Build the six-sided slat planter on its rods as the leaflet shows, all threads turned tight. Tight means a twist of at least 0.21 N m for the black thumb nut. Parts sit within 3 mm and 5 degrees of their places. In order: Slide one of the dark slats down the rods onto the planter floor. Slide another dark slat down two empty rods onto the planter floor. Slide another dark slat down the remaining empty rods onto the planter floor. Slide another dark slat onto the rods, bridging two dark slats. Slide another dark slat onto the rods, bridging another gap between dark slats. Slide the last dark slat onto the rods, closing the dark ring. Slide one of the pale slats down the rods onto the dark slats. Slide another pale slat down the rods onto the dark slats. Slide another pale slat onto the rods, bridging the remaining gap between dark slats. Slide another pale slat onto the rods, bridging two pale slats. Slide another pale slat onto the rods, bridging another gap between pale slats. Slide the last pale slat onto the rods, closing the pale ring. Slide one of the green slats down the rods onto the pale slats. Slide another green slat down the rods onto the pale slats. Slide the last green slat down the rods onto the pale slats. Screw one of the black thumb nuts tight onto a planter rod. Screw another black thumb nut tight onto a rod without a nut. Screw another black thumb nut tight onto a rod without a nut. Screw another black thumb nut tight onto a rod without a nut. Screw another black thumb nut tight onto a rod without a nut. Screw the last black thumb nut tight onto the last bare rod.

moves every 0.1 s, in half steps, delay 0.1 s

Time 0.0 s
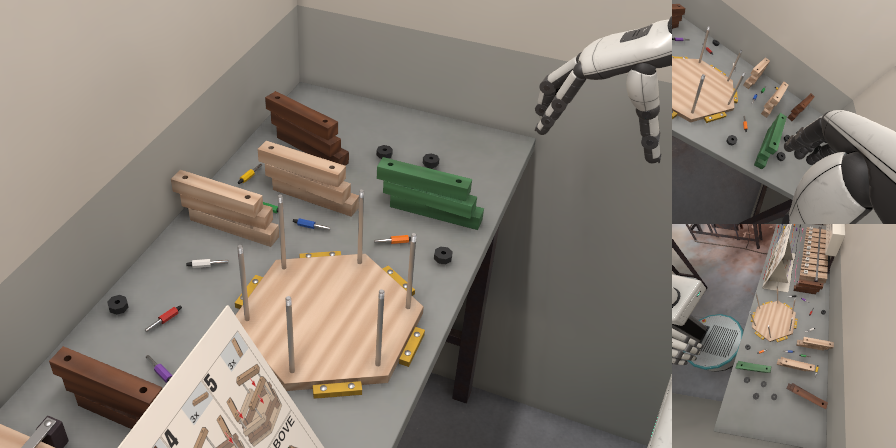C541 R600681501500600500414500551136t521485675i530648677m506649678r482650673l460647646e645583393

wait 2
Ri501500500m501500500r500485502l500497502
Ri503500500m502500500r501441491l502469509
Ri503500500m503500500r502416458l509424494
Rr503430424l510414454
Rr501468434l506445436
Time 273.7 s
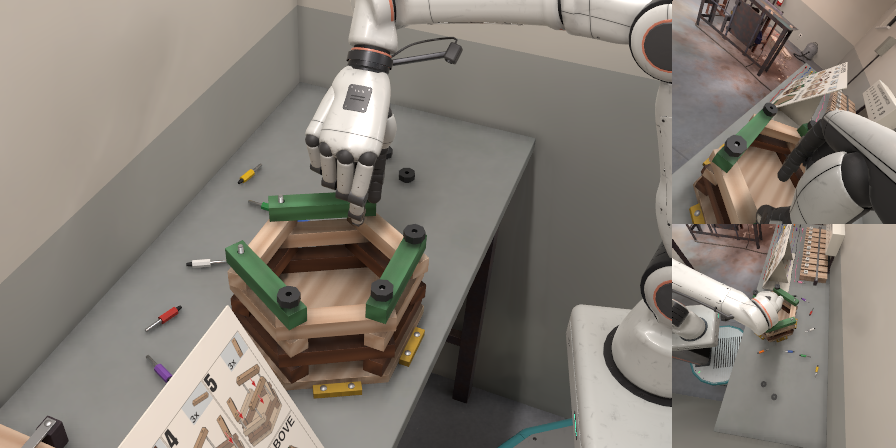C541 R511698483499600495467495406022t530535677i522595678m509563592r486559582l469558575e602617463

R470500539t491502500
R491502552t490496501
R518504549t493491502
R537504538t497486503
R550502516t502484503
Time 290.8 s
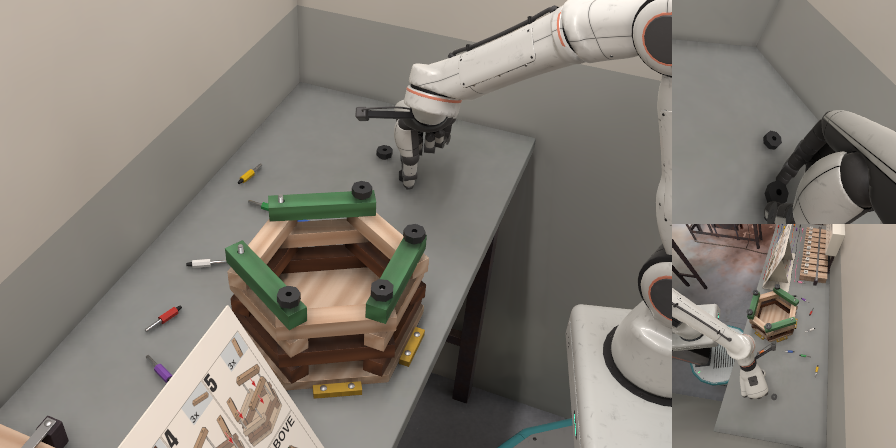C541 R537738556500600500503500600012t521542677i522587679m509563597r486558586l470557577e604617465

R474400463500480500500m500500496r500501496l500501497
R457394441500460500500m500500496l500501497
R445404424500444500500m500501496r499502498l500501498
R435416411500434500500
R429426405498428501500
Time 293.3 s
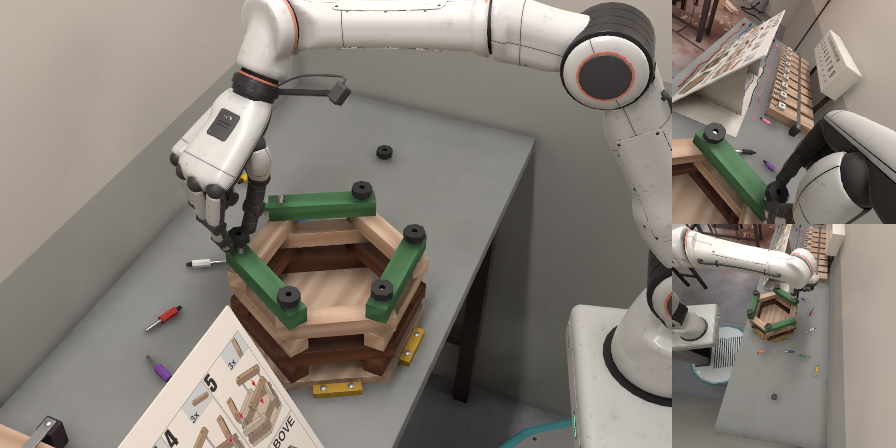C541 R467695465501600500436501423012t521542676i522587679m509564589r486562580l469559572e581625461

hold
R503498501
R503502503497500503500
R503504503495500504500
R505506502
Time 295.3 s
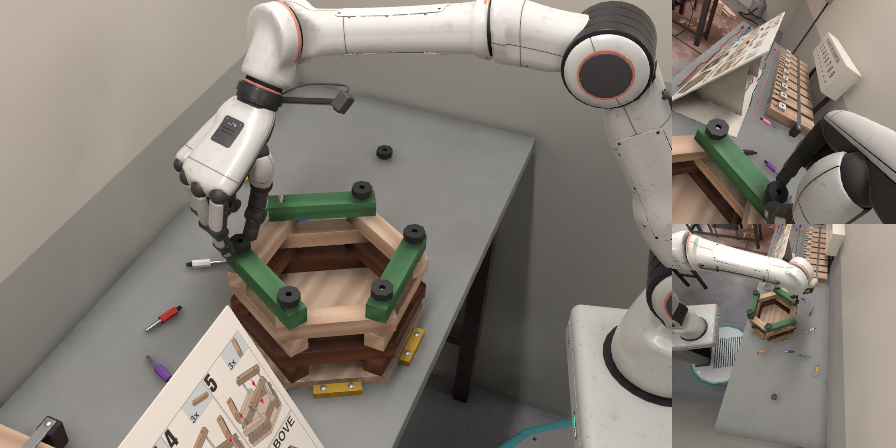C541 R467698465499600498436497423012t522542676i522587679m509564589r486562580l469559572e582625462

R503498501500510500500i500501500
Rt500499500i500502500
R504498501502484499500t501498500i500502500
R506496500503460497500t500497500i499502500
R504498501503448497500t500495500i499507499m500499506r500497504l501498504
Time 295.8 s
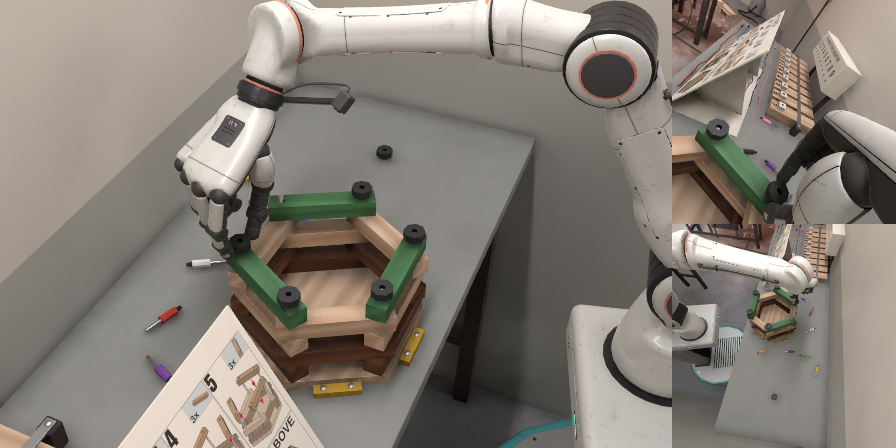C541 R468698465500600499439499421017t522539676i522591679m509564589r486562580l469559572e582624462

R503498501502446499500t500498500i500507498r500498504l500498504
R502498499499446498500t500501500m499498511r500497509l501498508
R501498497497448499500t500502500i500501500m499500506r500499506l501498506
R502500493493468498500i500498501m499502505r500499503l500500505
R503498486489488500500m500500503r500500503l500500502
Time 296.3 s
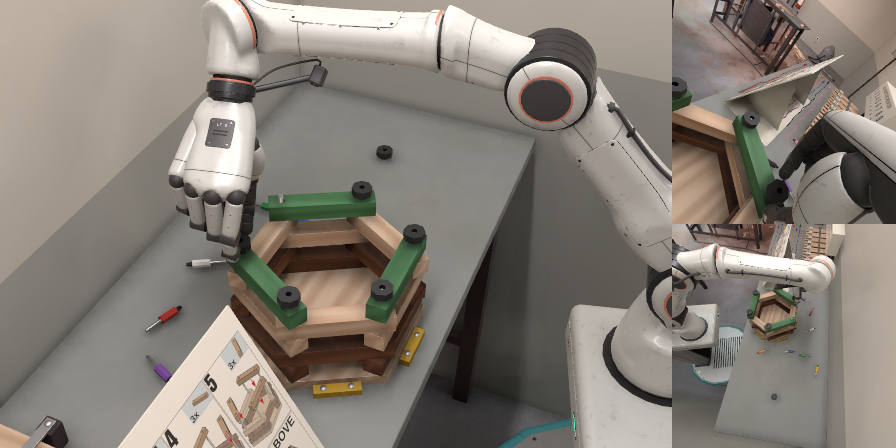C541 R468698465499600499482499402021t522538676i521598678m509562599r486558589l470556581e567635466

R518498479m500500503l500500503
R530498472m500500503r500500503
R523498459m500500503r500500503
R505500451t502506500r500499502l501500501
R480500456t500508499m500500502r500499502
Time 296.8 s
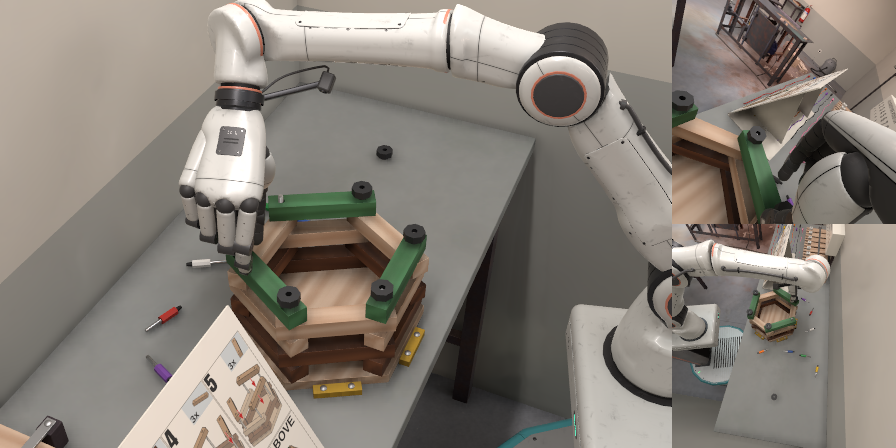C541 R472698458500600495484495401026t523532677i522596678m509562604r486558593l469556584e570633464

R460498468498500501500t497509499
R452500496t493507499m500500501
R458502524t491501499
R475502543t493497500
R498502552t495492501
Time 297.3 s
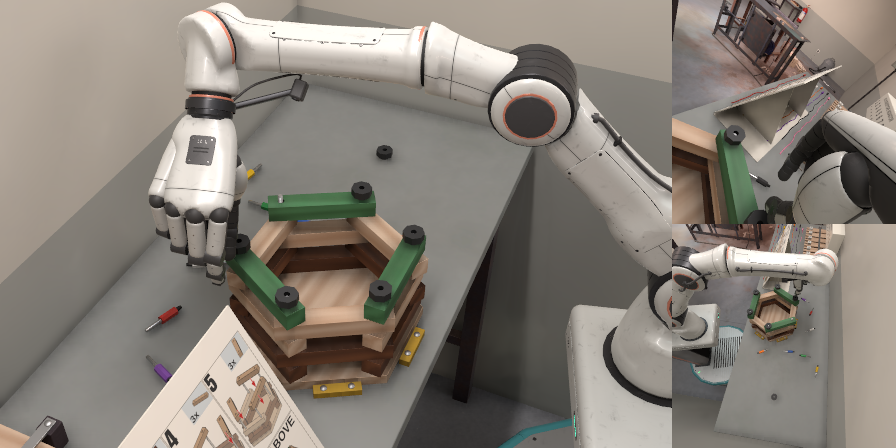C541 R462697455500600494484495401010t521548675i522596678m509562605r486557594l470556585e562640464

R523500545t498489502
R541500530t501488502
R549498506t506491502
R545498483t509496501
R530498466t508500501
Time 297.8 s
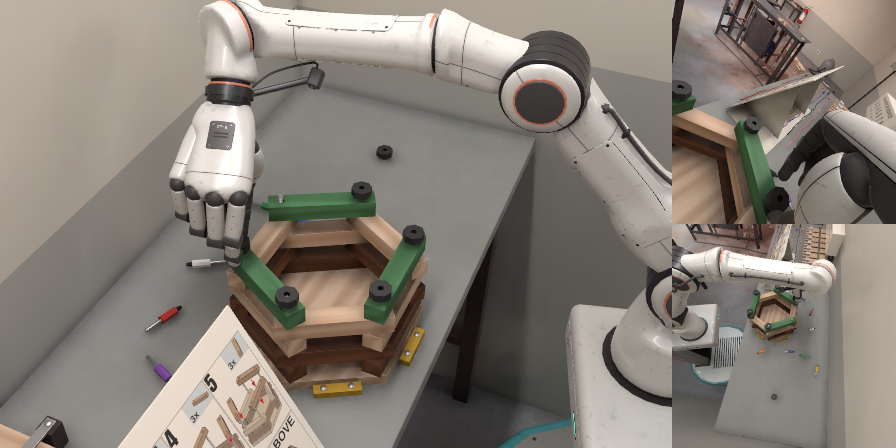C541 R469698462499600494484494401025t516532677i522596678m509562605r486557594l470556585e566637467

R511498455t506504500
R488498455t503505500
R469498467t500508499
R455500489t497508499
R452500515t491506499
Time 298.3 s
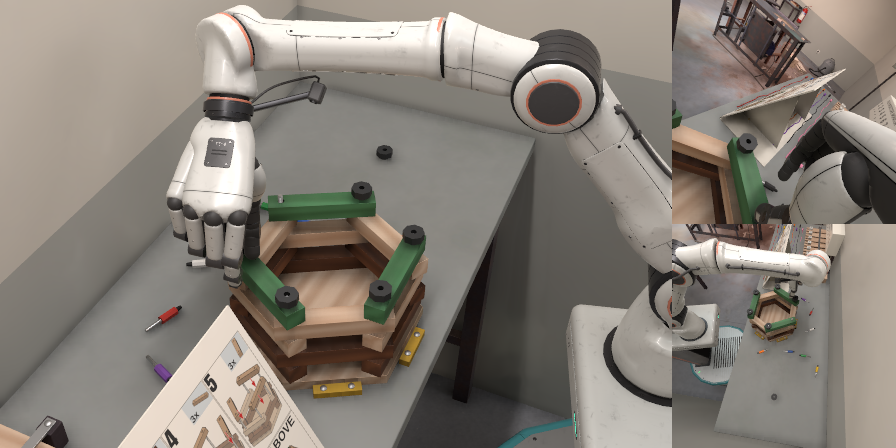C541 R468698452500600494484494402020t531538677i522596678m509562605r486557594l470556585e568634463

R468502540t489499500
R491504552t490494501
R519502551t494490501
R538500539t499487502
R548498514t504488502
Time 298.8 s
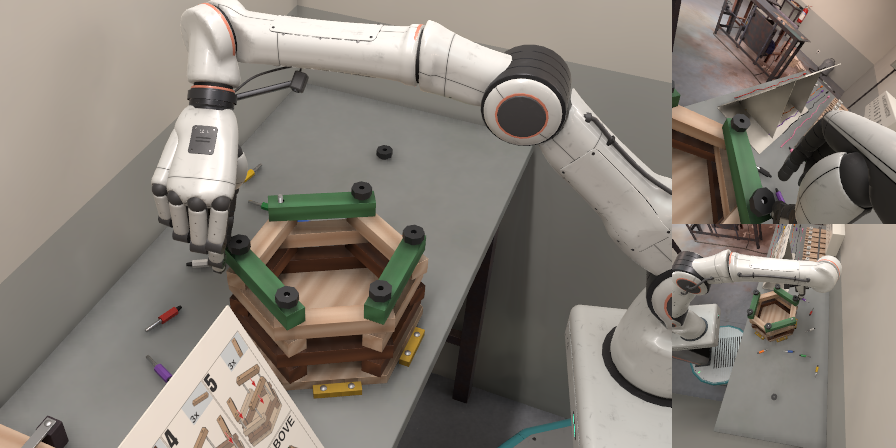C541 R464698461500600494484494401015t512543675i522596678m509562605r486557594l470556585e561641467

R546498492t508493502
R534498471t508498501
R519498459t507503500
R495498457t504505500
R474500463t502508499
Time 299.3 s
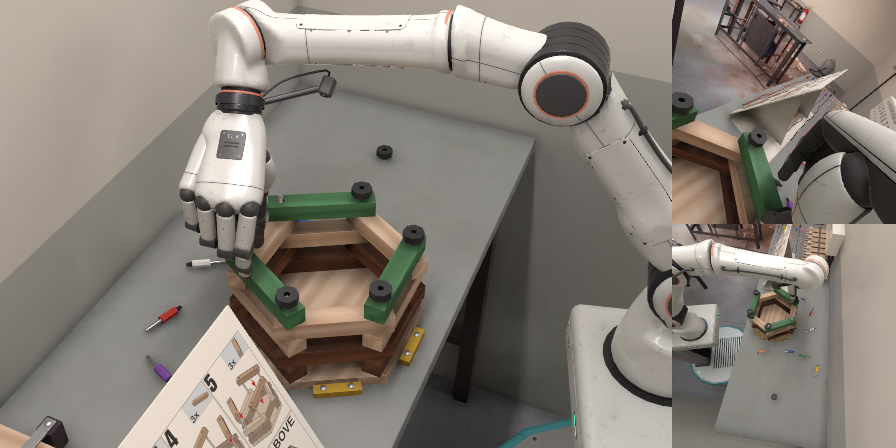C541 R472698456500600494484494401028t523529678i522596678m509562605r486557594l470556585e571632464

R457500482t499509499
R451500505t493508498
R461502533t490502499
R483504551t490496501
R509502554t493492502
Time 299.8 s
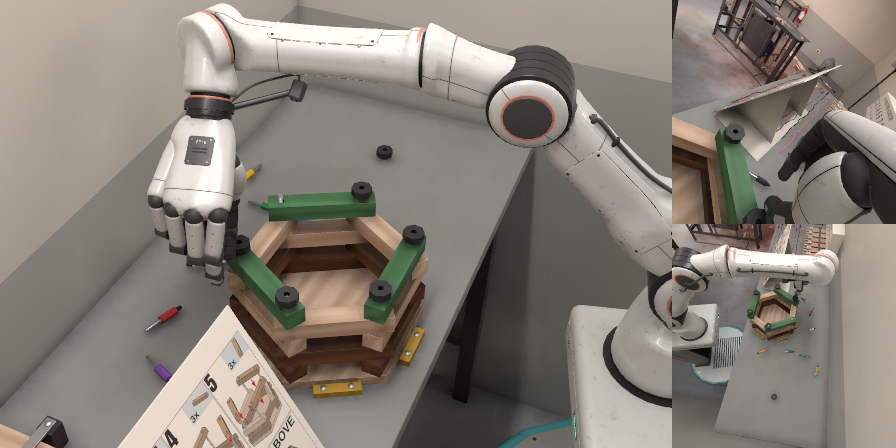C541 R462698455500600494484495401010t523548674i522596678m509562605r486557594l470556585e562640464

R530502547t498488503
R544500522t503487503
R549500501t507490502
R540498477t509496501
R530498466t509501500
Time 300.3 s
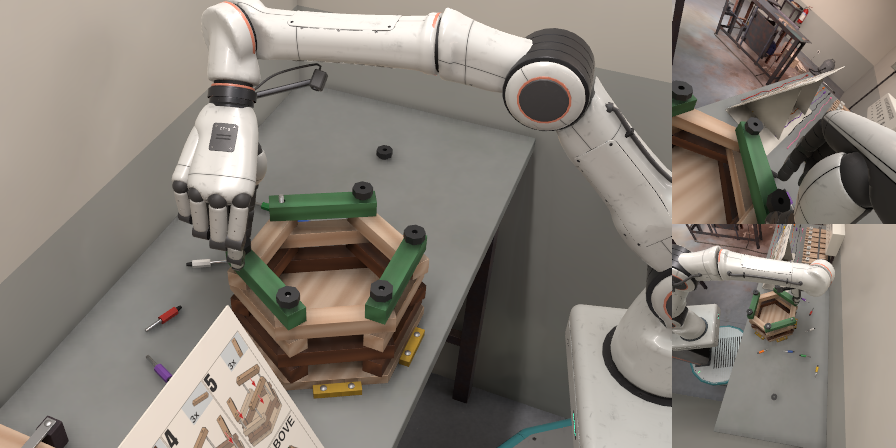C541 R469698462499600494484494401026t515532677i522596678m509562605r486557594l470556585e567636466

R523498477t507505500
R520498501t503508499
R501498532t499506499
R484498544t498504499
R478502534506500498500t498502500
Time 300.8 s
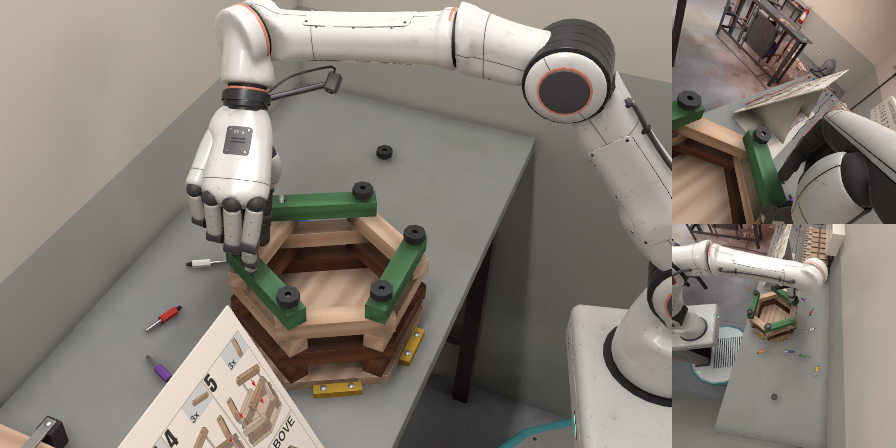C541 R473698461499600495484495401021t523537677i522596678m509562605r486557594l470556585e572632465

R481500513510500498500
R485498501508500499500t499500500
R488498502
R492500503
hold
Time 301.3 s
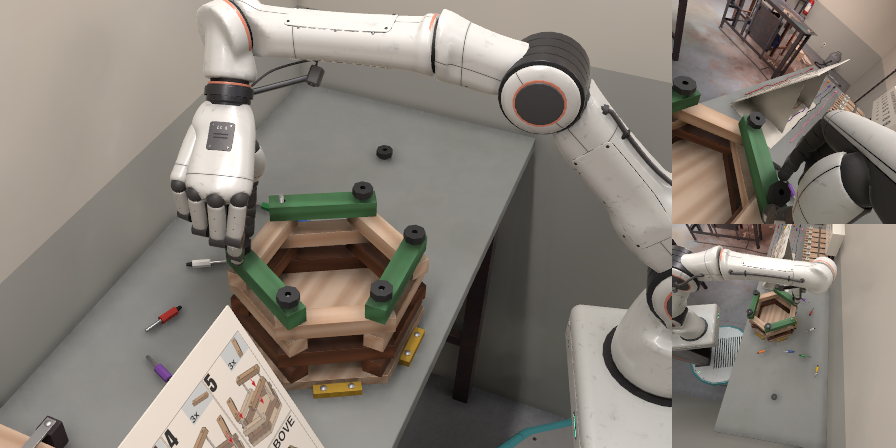C541 R468698465501600499484499401020t522538677i522596678m509562605r486557594l470556585e566637466

R502498499
hold
hold
hold
R502498499502502499500t500505500i500494500
R502498499502508499500
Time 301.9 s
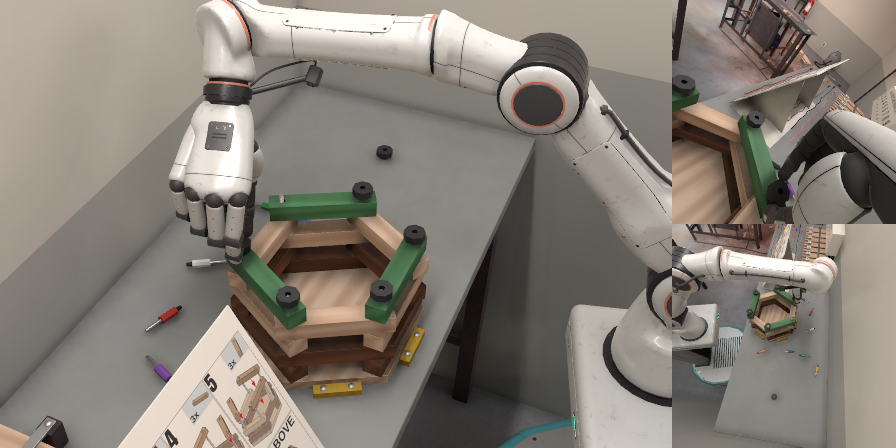C541 R468699465501600499484499401020t522538677i522596678m509562605r486557594l470556585e565637467

R502498499501516502500t500505500i500494500
R503498501501524502500t500501500i501493500
R503498501500544500500t501506499i501493498r500500499
R503498501500562500500t502517495i502482494m500500496r500501496l500500497
R503498503501572502500t503529490i504472489r500500496l501500496
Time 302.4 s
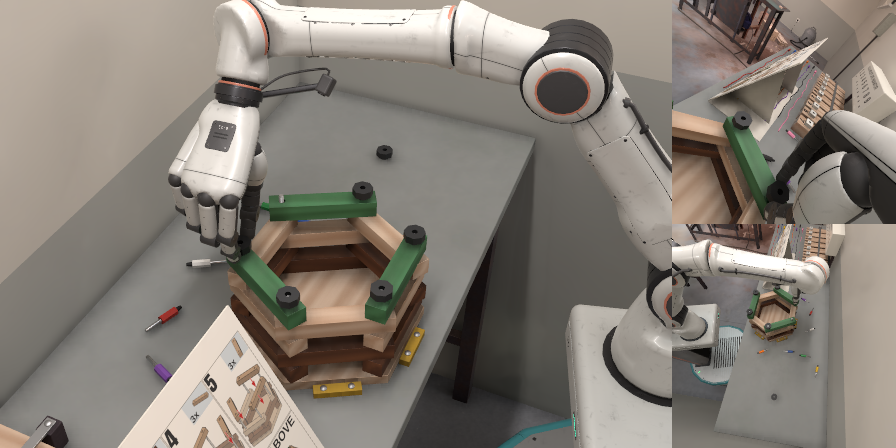C541 R468699465502600500458501409013t521542677i522589679m509562605r486557593l470556584e571632465

R503498501501574504500t504530489i505470488m500500495r500500496
R504496501501572504500t503530490i505469488m500500495r500500496l501501496
R504496501501572504500r500500496
R504496501503566503500m500500496r500501496l501501497
R504496501503562503500m500500496r499501496l500501497
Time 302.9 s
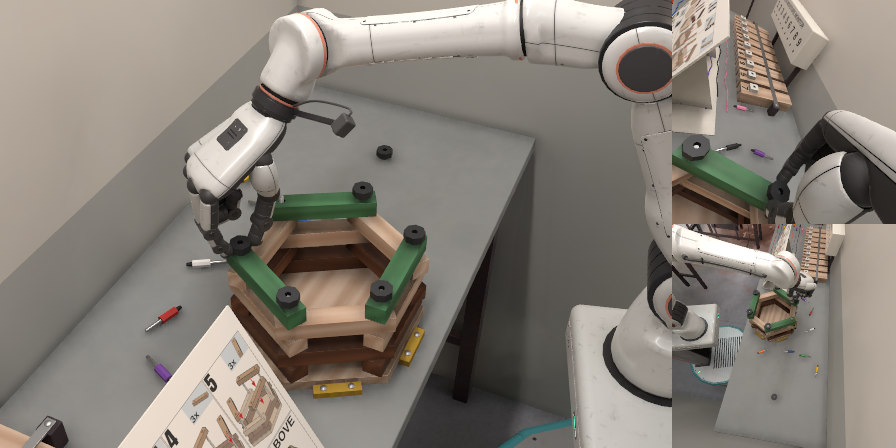C541 R468699465502600499414501450010t521544676i522588678m509562598r486557587l470557579e590620457

R504496501503556501500
R504496501503552501500m500500496r499501496l500501497
R503496501503550501500m500500496l500501497
R504496501503550501500
R504496501503550501500m500501497r500502498l500501498
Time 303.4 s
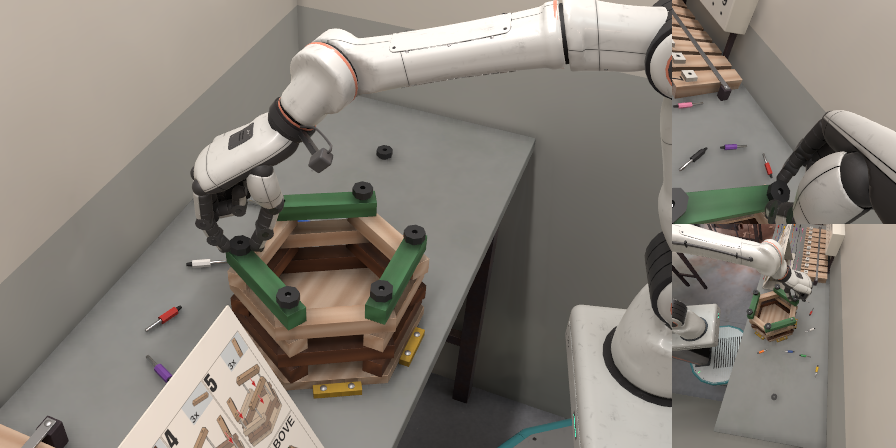C541 R468699465501600498400501505010t521544676i522589678m509563592r486558581l469559574e600616452

R503496501502548499500
R503496501504552499500
R503496501504556499500t505530490r500502499
R504496501502560499500
R503496501502566499500
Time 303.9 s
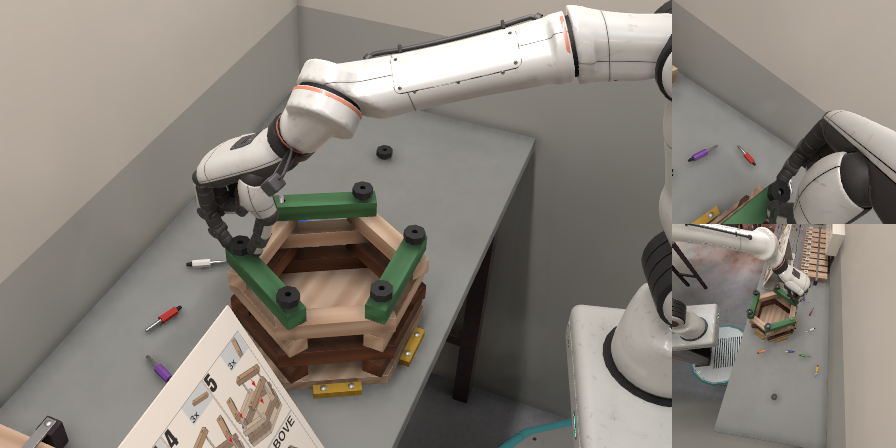C541 R468699465500600499414501551011t519544676i522589678m509564590r486561579l469560572e601616449

R503496501504574499500
R505496502504576499500
R505496502503568497500t509530490
R505496502501550497500
R505496502501534497500
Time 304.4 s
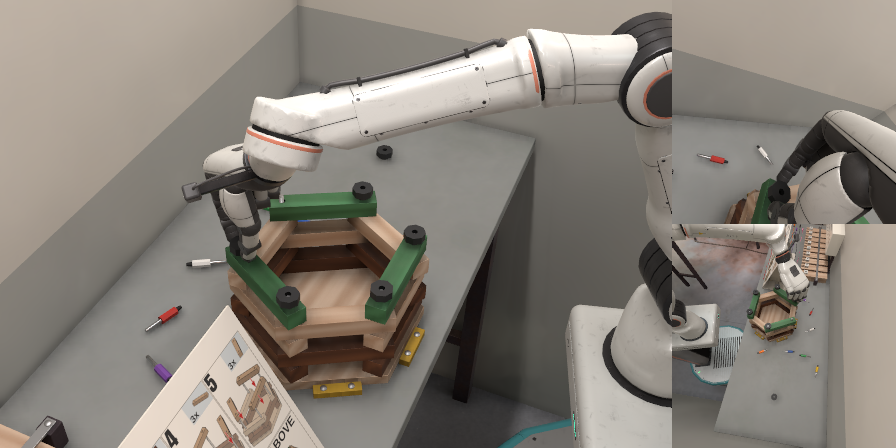C541 R468699465499600499460500592011t516544676i522589678m509564589r486561579l469560572e589620445

R503498501500498500500t512530490
hold
hold
hold
hold
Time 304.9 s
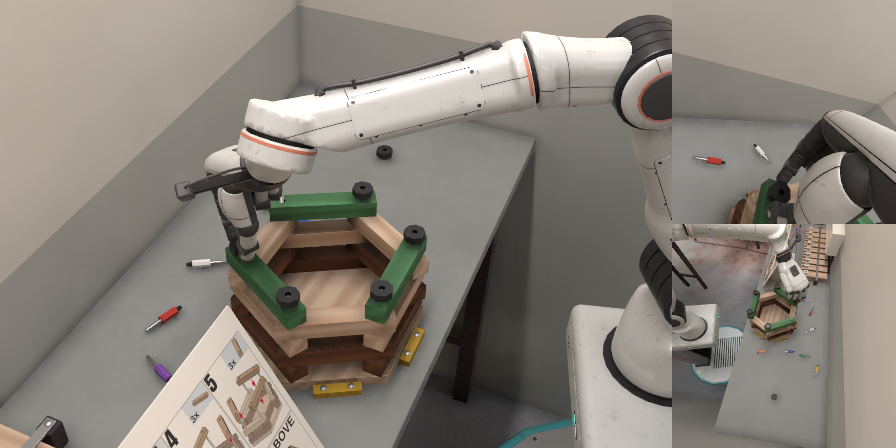C541 R468699465499600499461500592011t518543676i522588678m509564589r486561579l469560572e588620445

R504496501500518500500
R507496502501536497500
R506496500501544497500t511531490i505470489
R503498501500492500500
Rt514531489
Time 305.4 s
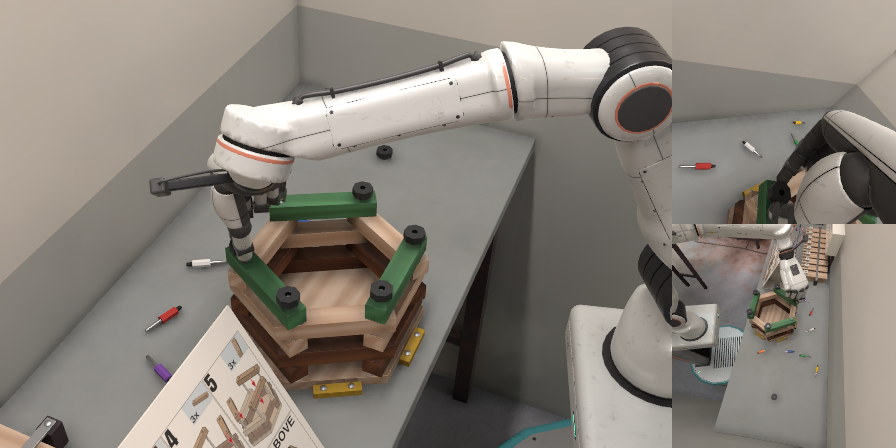C541 R467699465499600500479500598011t515543676i522589678m509564589r486561579l469560572e582623443

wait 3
R503496501t508522493i503479493
Rt503507499i501494499
R502494499t500499500i500501500
Rt500499500i500501500
R503496501t501499500i500501500
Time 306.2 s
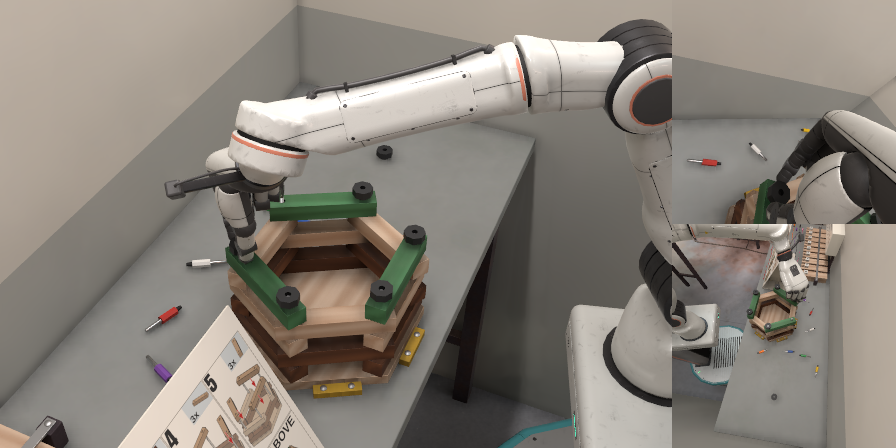C541 R468699465499600500468500595014t518542676i522590679m509564589r486561579l469560572e586621444

Rt501498500i500501500
Rt501497500i500503500
Rt500497499i499503499
Rt500499500m500499502r500499502l500499502
R503492501t502498500i500503500m500500506
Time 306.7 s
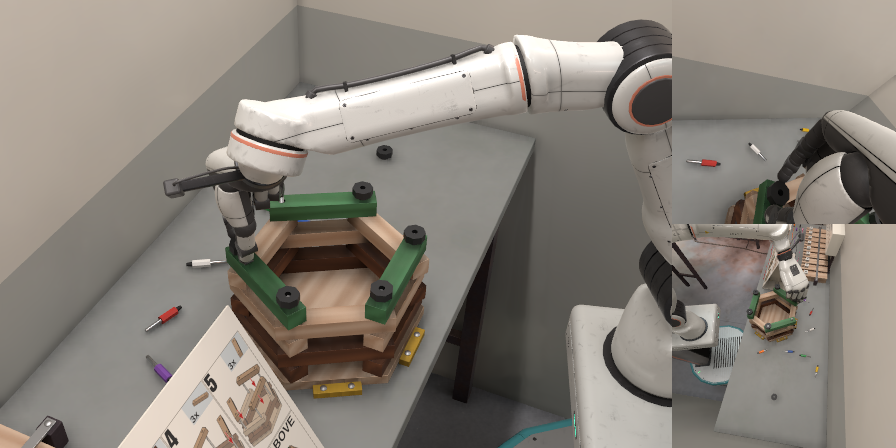C541 R468699465499600500469500595019t519538676i521594678m509564589r486561579l469560572e585621444

R503474503t502495500i500506500m500499506r500497508l501497507
R510458516t502496500m499499511r500498505l501498504
R527456544r500496506l501498507
R543470576m499500507r500497505l501499506
R557488603m500500503l501499506
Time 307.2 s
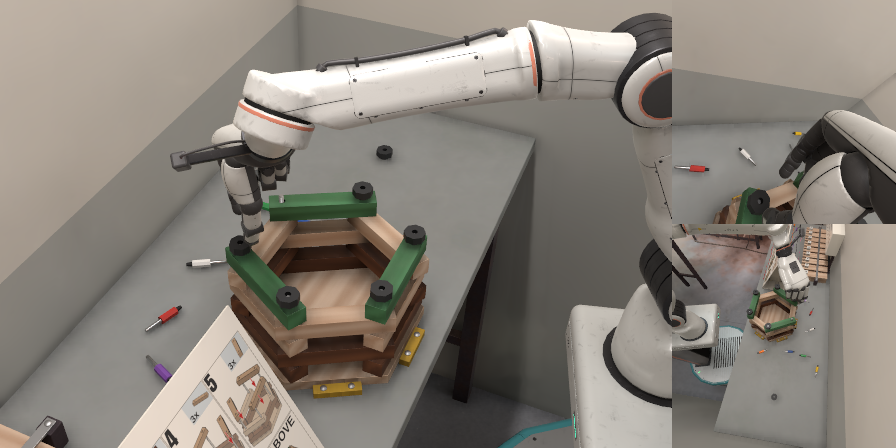C541 R471691471499600500469500595026t521534676i521600678m509561602r486557588l469556580e588620445

R563508613i500499500m500500503r500500503l501500503
R567520618r500501502
R567528618501498502500
R563532613501494502500m500501501r500501502
R563534613502488499500
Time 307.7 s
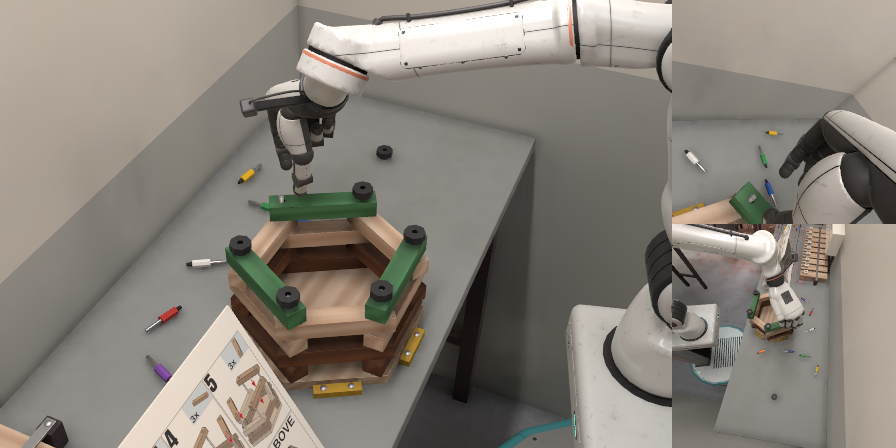C541 R488696502498600498467501594026t521533676i522601678m509561605r486556592l470556584e603615451

R565538614502480499500
R565540613503474501500
R562544611503470501500
R558542605503468501500
R550536590503470501500
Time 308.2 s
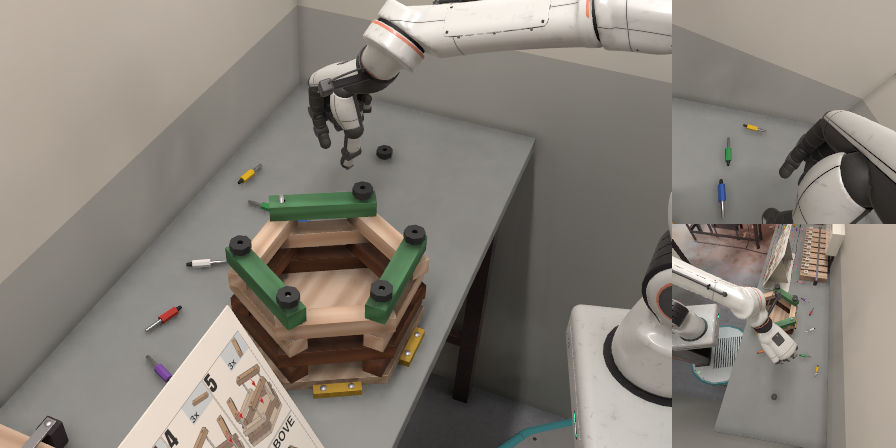C541 R504707532500600498446502584026t521533676i522600678m509562605r486557594l470556584e610614455

R543532578503472501500
R538530569503472501500
R536530563503474501500
R536530563503474501500
R535530560503472501500
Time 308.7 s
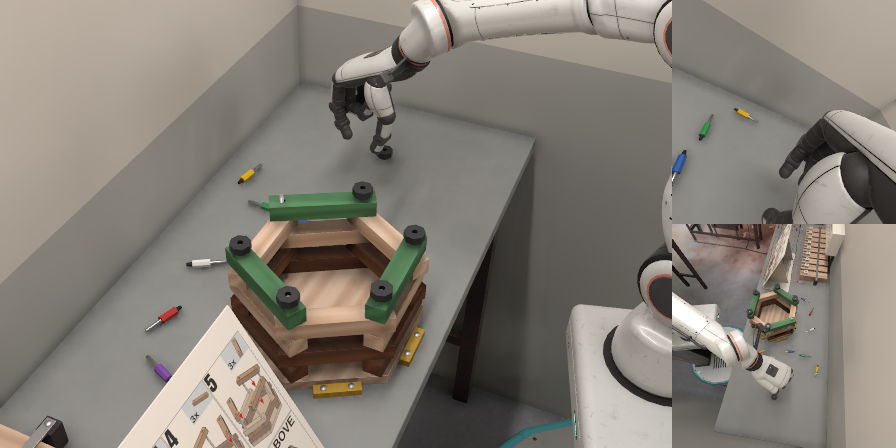C541 R515716551500600498426501567026t521533676i522600678m509562605r486557594l470556584e609615462

R532530559503472501500
R533534562501470502500
R536538563501466502500
R536540563501464502500
R528540547502472499500
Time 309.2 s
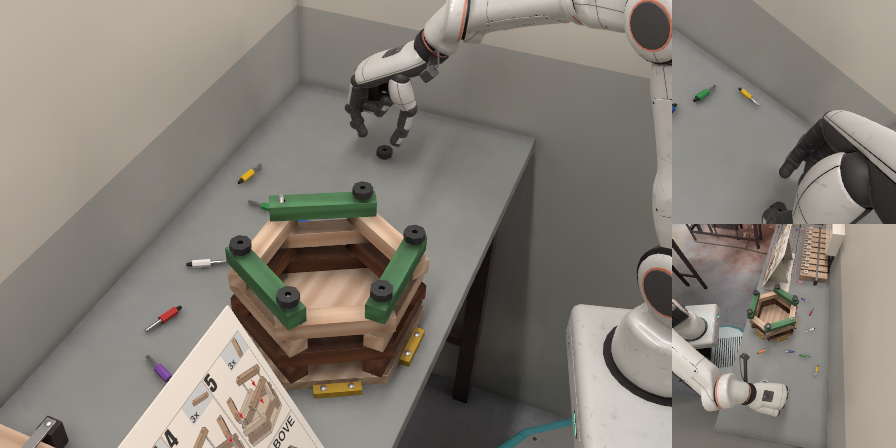C541 R524725568499600499410500543026t521533676i522600678m509562605r486557594l470556584e605620477

R520536531502480499500
R509520514501488502500
hold
hold
R501496497
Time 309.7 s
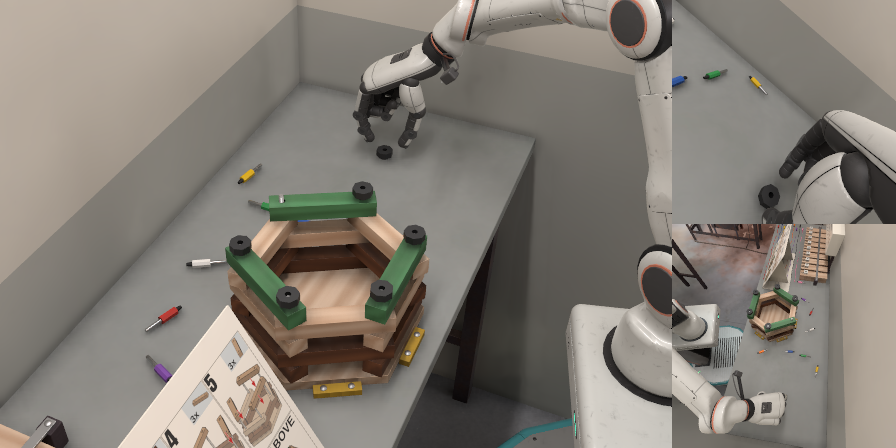C541 R527731574499600499405499530026t521533676i522600678m509562605r486557594l470556584e603625487

hold
hold
hold
R501496497
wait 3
R499516498501500497500t501504500i500495500
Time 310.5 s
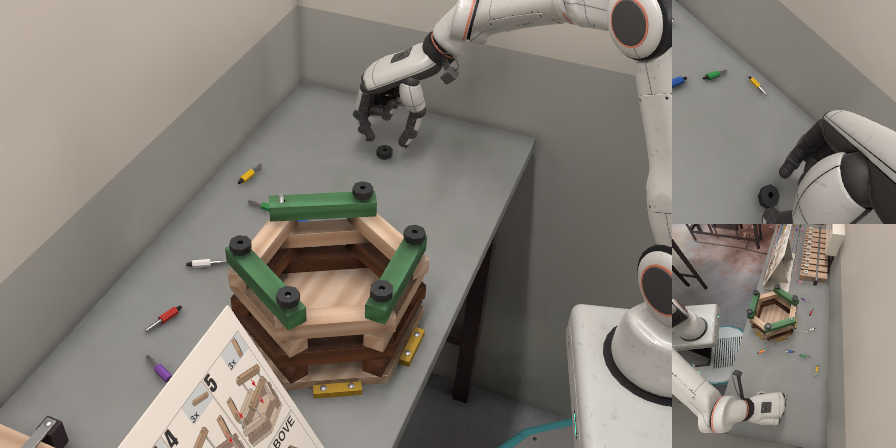C541 R527731574499600499405499530026t521533676i522600678m509562605r486557594l470556584e604624487

R497532499
R497536497i500495500
R499526498t500503501i500495500
R501514497i500495500
R502506499t500503500i500495500
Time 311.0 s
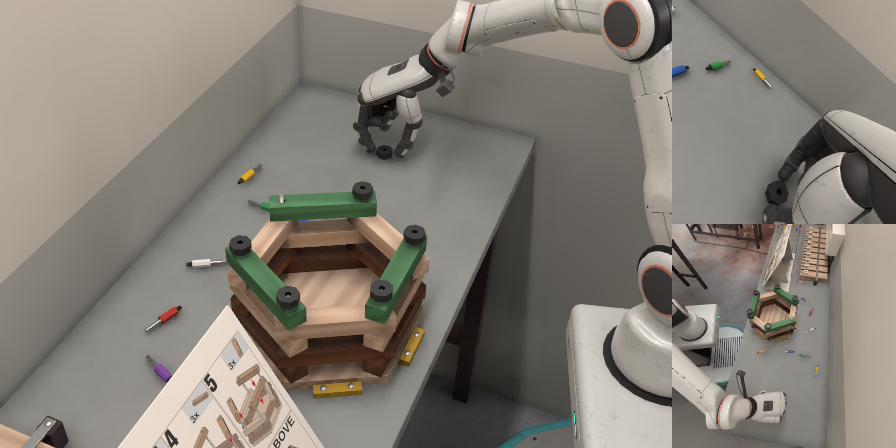C541 R527738574500600499405500530019t522538676i522595678m509562605r486557594l470556584e602626489

R502502499t500505500i500495500
Rt500505500i500495500
Rt500505500i500494500
Rt500503499i500495499
Rt500509497i501490497m500500497r499501497l500500498
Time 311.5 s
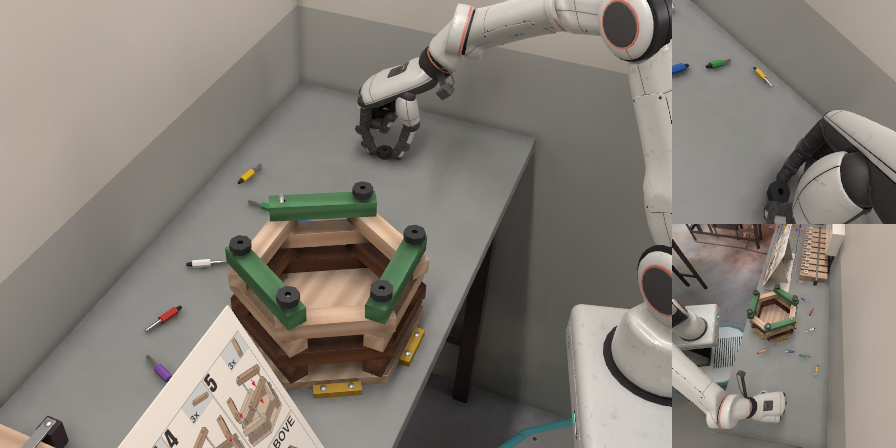C541 R527738574500600500405500530012t522542677i522590679m509562605r486557594l470556584e602626489

Rt501515496i502484495m500499495r500500496l500500496
R501498497t501516495i502484494r500500496l501500496
R501480497t502517496i503483495m500500495r500500496l501501496
R497456492m500500495r500500496l501501496
R485426469500488500500r500501496
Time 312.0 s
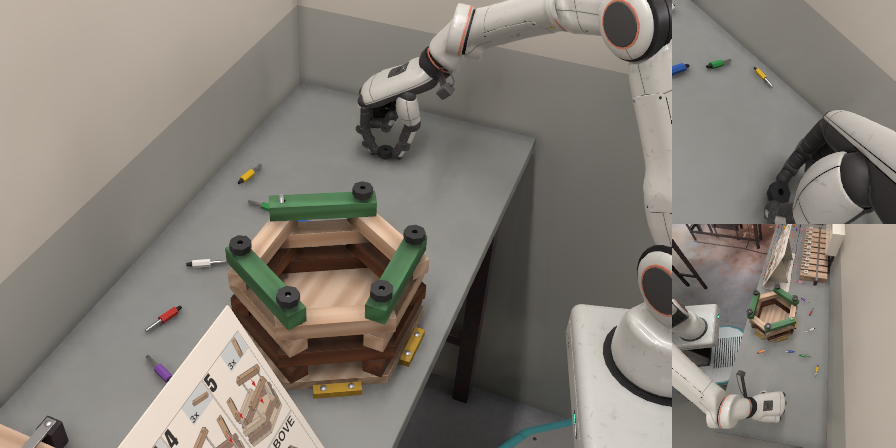C541 R527738574500600499405500530011t521543676i522588678m509561601r486557589l470556581e602626489

R470410441500474500500m500500496r500501496l500501497
R458412420500462500500m500500496r499501496l500501497
R447418402500450500500
R442430394499444498500t502517495m500500496r499501497l500501497
R438434389497440499500
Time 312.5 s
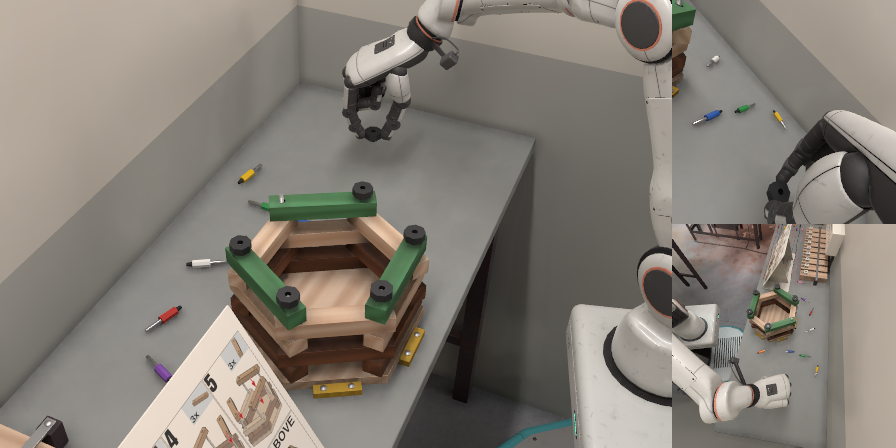C541 R518717559500600501400499505011t521543677i522588678m509562594r486558583l470558575e604621479

R440442388496440499500m500501497r500502498l500501498
R439446386496440499500
R439452386496440499500m500502498r500502499
R436456385496438499500
R436460385496436499500
